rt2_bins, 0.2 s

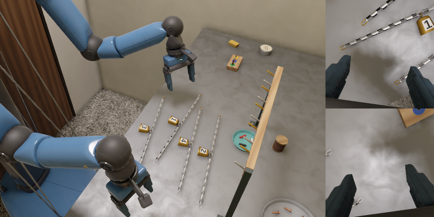R 589 -224 903, 15 6 -99, -42 -90 -11, 77. L 584 276 903, 22 -12 -97, -71 -70 -8, 87. Camera 749 -531 1614, -19 66 -72, 96 29 1

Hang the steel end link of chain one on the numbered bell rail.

0 127 145 129 131 121 106 146 136 134 128 152 119 62 127
